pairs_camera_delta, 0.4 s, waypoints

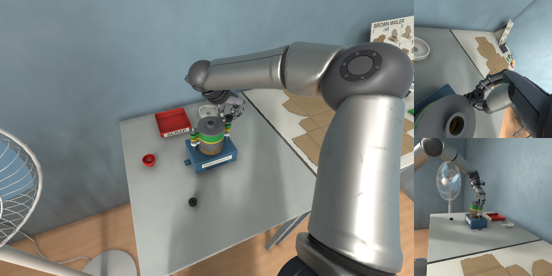R 70 -66 615, 0 67 74, 87 -36 33, 20, tips 13 21 104, 20 53 105, 5 54 105, -8 34 51. Base. Head -22 48. Camera 581, 0 -67 -74

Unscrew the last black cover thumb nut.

position x=+0 y=+1 z=-1 rotation rx=-0.3 ry=-39.5 rz=-43.9 grip=-16 thumb thumb_x=+2 thumb_y=+20 thumb_z=-6 index index_x=-2 index_y=-10 index_z=-3 middle middle_x=+0 middle_y=-7 middle_z=-3 ring ring_x=+0 ring_y=+1 ring_z=-3 | base forward=+0 left=+0 turn_left=+0.0 | head pan=+0.1 tilt=+0.0
